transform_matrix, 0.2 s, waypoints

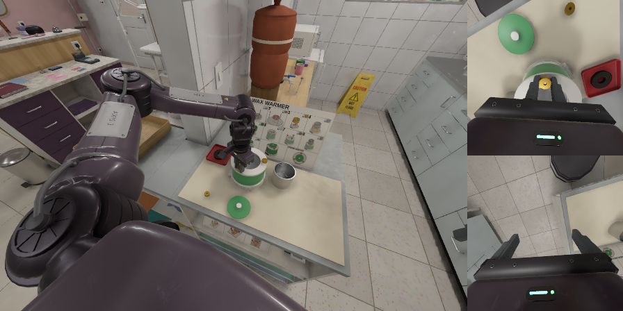R 458 -353 336, 0 0 -100, 0 100 0, 110. L 482 253 142, 0 0 -100, 30 95 0, 22. Base. Head 34 48. Camera 122 43 685, 56 37 -74, 55 -83 0
right matrix: -1.000 0.000 0.000 0.458 0.000 1.000 -0.001 -0.353 0.000 -0.001 -1.000 0.336; gripper: 0.110
left matrix: -0.955 0.298 -0.005 0.482 0.298 0.955 0.000 0.253 0.004 -0.001 -1.000 0.142; gripper: 0.022
base: 0.000 0.000 0.000
head: 0.586 0.837

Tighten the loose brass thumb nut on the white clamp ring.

right matrix: -1.000 0.000 0.000 0.459 0.000 1.000 -0.002 -0.353 0.000 -0.002 -1.000 0.336
left matrix: -0.691 0.723 -0.005 0.482 0.723 0.691 0.003 0.253 0.005 -0.002 -1.000 0.143; gripper: 0.016
